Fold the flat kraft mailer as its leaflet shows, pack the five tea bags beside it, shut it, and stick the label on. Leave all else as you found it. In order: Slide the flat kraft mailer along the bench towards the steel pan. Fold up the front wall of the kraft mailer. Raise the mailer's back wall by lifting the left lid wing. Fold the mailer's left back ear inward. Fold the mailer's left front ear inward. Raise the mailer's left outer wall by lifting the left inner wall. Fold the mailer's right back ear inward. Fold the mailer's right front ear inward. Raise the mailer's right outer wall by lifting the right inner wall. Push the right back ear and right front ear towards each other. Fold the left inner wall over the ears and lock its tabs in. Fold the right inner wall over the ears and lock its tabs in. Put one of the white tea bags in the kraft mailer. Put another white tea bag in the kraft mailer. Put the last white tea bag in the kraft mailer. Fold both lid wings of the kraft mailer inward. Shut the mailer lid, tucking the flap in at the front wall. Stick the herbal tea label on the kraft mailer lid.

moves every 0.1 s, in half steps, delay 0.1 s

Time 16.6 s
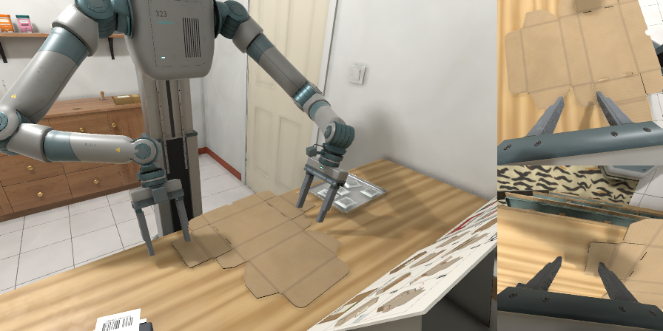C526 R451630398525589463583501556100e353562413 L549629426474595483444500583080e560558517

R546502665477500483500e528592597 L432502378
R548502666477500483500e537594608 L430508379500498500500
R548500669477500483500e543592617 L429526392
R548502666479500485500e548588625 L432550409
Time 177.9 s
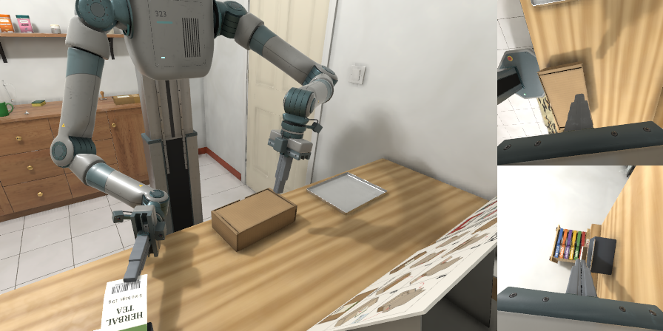C526 R447610349514500401501600500000e365588448 L525606425485598490558501419000e569540508

R578504621500486500500e499518555
R578504621500486500500e504518557
R579504622500484500500e505516555
R578504621500484500500
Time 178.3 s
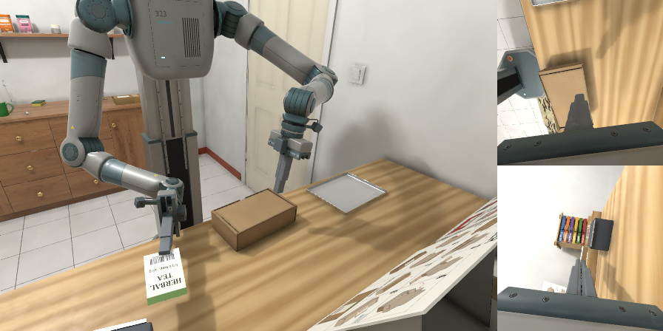C526 R459610369522500402500600500000e367591456 L525606426485598490558501419000e569540508

R579502622500484500500
R578502621500484500500
R579504622500484500500
R578504621499484501500
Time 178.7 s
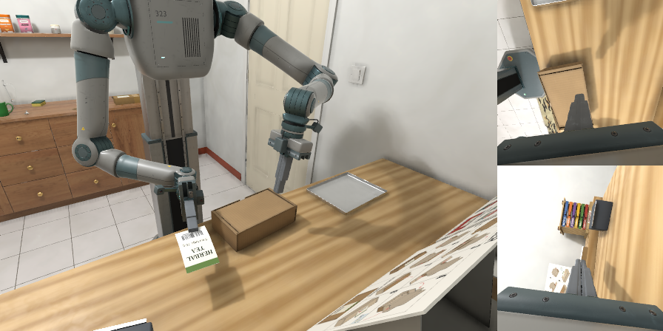C526 R472610388530500405500600501000e371594465 L525606426485598490558501419000e569540508

R578504621499484501500
R578502621500484500500e525510555
R578502621500484500500e528508555 L487502487500498500500
R577504622500484500500e530508555 L461498471500496500500
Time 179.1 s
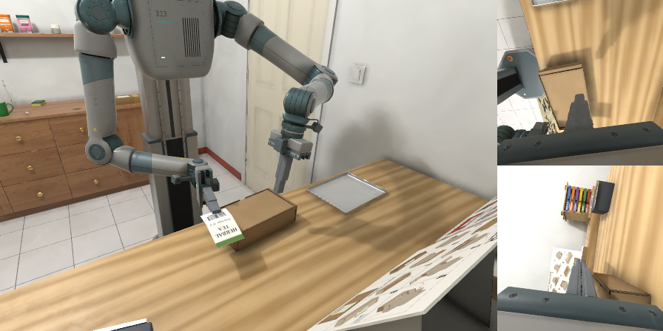C526 R484610408538500407500600500000e377595473 L525606425485598490558501419000e569540508

R578506623500484500500e533506558 L436498454500494500500
R577506622500484500500 L420498445500492500500
R567514604504486501500 L429518450500492500500
R546532570510490504500 L451550464e468520472
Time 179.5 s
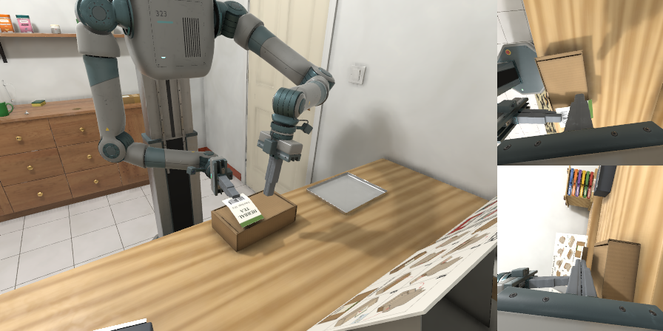C526 R496611427545501411500600501000e384596482 L514605418485598489561501421000e562541499

R527544538521494510500 L474576481
R513550515531498517500 L490586490
R506542506531498517500 L497580494
L500568497
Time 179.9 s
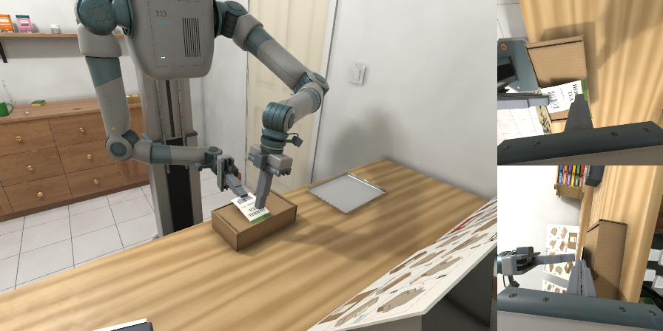C526 R500617432546515413493599514000e386596487 L511617416485598489562501422000e558546498

L501548496
R500508497
R500504497501500501510
R500500497501500501509
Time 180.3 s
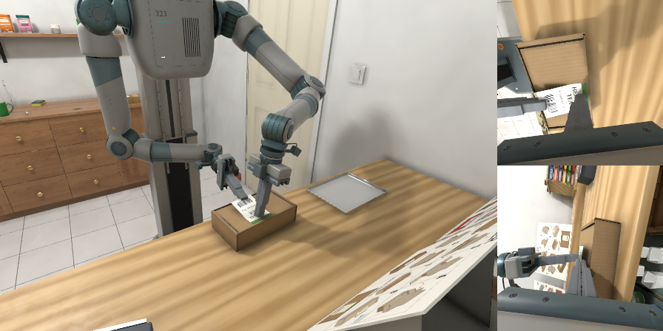C526 R500619432547520414490598518002e386596487 L511622416485598489562501422000e556548498

R494496506
R486494523
R476492539 L499504499
R471490547 L494486503
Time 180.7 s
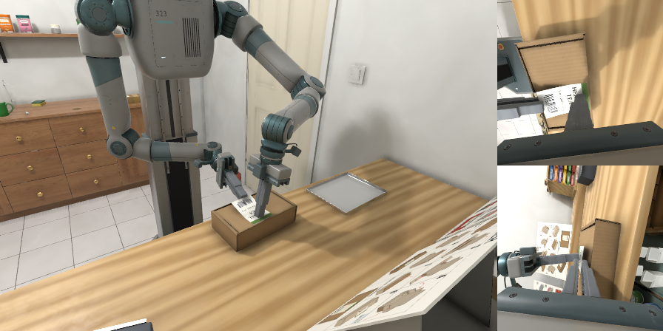C526 R498617436547521414490598518008e384596490 L511622416485598489562501422000e556548498

R461482537500500500512 L483478517
R444468521 L469478537
R424454501e414492508 L465498544
R411444486e401488496 L472522534
